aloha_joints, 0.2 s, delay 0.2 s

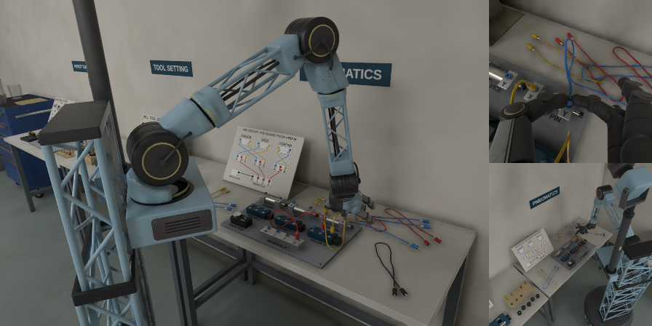R joints -7 57 0 112 -58 -36 104, 733 222 83, 39 55 -74, 82 -57 0, 5, tips 0 -16 158, 30 94 177, 0 12 161, -30 94 177. Torso joints 661. Camera 58 -880 795, 23 90 -37, 96 -27 -6
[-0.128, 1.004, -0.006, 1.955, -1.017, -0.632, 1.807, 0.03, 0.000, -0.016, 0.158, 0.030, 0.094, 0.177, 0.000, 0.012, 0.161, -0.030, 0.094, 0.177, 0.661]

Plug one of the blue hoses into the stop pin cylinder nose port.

[-0.123, 1.003, -0.011, 1.967, -1.014, -0.640, 1.796, 0.00, 0.000, -0.003, 0.151, 0.030, 0.094, 0.177, 0.000, -0.009, 0.148, -0.030, 0.094, 0.177, 0.661]
